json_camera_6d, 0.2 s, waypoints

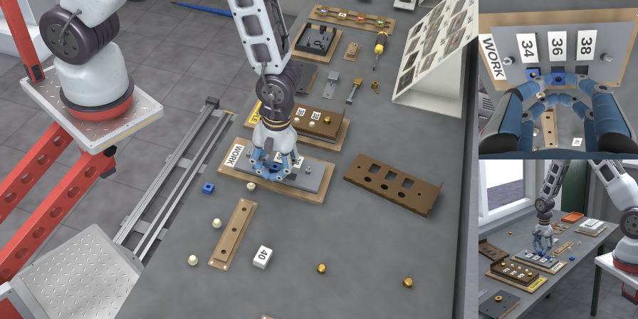R 77 25 1055, 0 69 72, 93 27 -26, 17, tips 18 -15 146, 18 17 147, -18 6 143, -18 -6 143. Base. Camera 830, 1 -69 -72
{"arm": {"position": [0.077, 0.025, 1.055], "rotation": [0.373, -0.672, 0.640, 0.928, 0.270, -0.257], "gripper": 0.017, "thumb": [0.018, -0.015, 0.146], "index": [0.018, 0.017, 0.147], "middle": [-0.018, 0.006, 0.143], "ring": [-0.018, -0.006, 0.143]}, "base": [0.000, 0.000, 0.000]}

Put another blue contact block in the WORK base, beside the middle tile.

{"arm": {"position": [0.078, 0.022, 1.059], "rotation": [0.362, -0.616, 0.700, 0.930, 0.294, -0.221], "gripper": 0.002, "thumb": [0.018, -0.003, 0.142], "index": [0.018, -0.001, 0.140], "middle": [-0.018, 0.000, 0.140], "ring": [-0.018, 0.001, 0.139]}, "base": [0.000, 0.000, 0.000]}
